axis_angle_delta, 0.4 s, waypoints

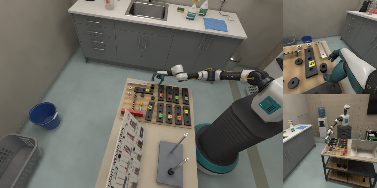R 554 -596 77, 50 18 -85, 35 -94 1, 52, tips 15 14 124, 24 80 126, 6 80 125, -10 40 66, -21 39 59. Base. Camera 1076 118 1048, -29 -53 -80, -92 39 7

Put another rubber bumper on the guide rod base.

position: 0.2 -0.3 -0.3; rotation: 0.39 0.88 -0.25 0.2; gripper: 5.2; thumb: 0.0 0.0 0.0; index: 0.0 0.0 0.0; middle: 0.0 0.0 0.0; ring: 0.0 0.0 0.0; little: 0.1 0.0 -0.1
base: 0.0 0.2 -0.4
